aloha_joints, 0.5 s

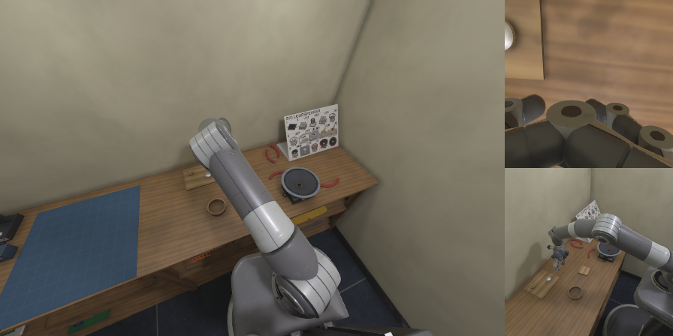R joints -33 57 -33 76 14 66 55, 705 147 99, -1 -2 -100, 20 -98 2, 37, tips 0 -57 172, 30 -49 56, 0 4 173, -30 -50 53. Torso joints 818. Base. Camera 17 141 864, 64 -13 -75, -20 -98 0
[-0.572, 0.999, -0.571, 1.323, 0.238, 1.159, 0.958, 0.24, 0.000, -0.057, 0.172, 0.030, -0.049, 0.056, 0.000, 0.004, 0.173, -0.030, -0.050, 0.053, 0.818, 0.000, 0.000, 0.000]

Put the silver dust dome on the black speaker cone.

[-0.607, 1.205, -0.560, 0.952, 0.192, 1.317, 1.106, 0.24, 0.000, -0.056, 0.172, 0.030, -0.010, 0.027, 0.000, 0.004, 0.173, -0.030, -0.008, 0.024, 0.818, 0.000, 0.000, 0.000]
